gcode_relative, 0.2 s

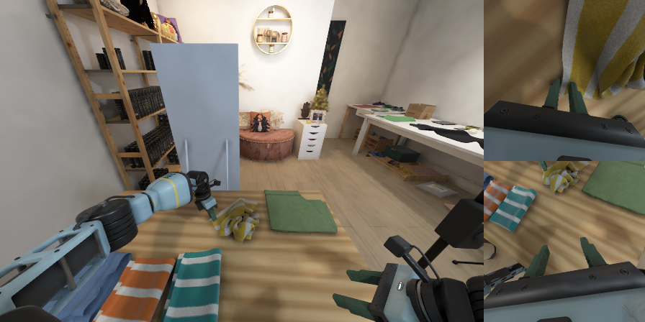R 416 -138 470, 35 55 -76, 84 -54 0, 61. L 646 309 296, 4 -22 -97, -57 -81 16, 18. Base. Head 17 29. Camera 185 27 872, 84 26 -48, 30 -95 0

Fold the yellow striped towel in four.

G4 P0
